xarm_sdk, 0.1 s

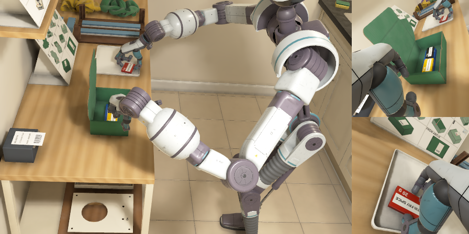R 704 -407 14, 1 -1 -100, 97 -25 2, 34, tips 22 21 142, 23 95 143, 9 54 92. L 735 223 153, 8 -15 -99, -48 86 -17, 23, tips 24 -28 133, 25 -89 135, 9 -54 93. Base. Camera 722 1582 1246, -12 -78 -61, -99 7 11
right.set_servo_cartesian([703.7, -407.4, 14.0, 179.1, 0.1, 75.5])
right.set_gripper_position(241)
right.move_thumb(22.3, 20.5, 141.9)
right.move_index(22.9, 95.1, 142.9)
right.move_middle(8.6, 54.0, 91.6)
left.set_servo_cartesian([735.0, 223.1, 153.1, -170.2, -0.3, -150.7])
left.set_gripper_position(167)
left.move_thumb(24.0, -27.6, 132.8)
left.move_index(25.0, -88.6, 135.0)
left.move_middle(8.7, -54.3, 92.8)
base.move(0.0, 0.0, 0.0)

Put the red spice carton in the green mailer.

right.set_servo_cartesian([704.7, -407.8, 11.8, 178.9, 0.1, 75.5])
right.set_gripper_position(262)
right.move_thumb(23.2, 17.9, 140.5)
right.move_index(22.7, 97.1, 142.5)
right.move_middle(8.5, 54.3, 92.9)
left.set_servo_cartesian([735.7, 222.8, 153.2, -170.3, -0.3, -150.7])
left.set_gripper_position(170)
left.move_thumb(24.0, -26.7, 133.4)
left.move_index(24.5, -88.8, 135.0)
left.move_middle(8.7, -54.3, 93.2)
base.move(0.1, 0.0, 0.0)
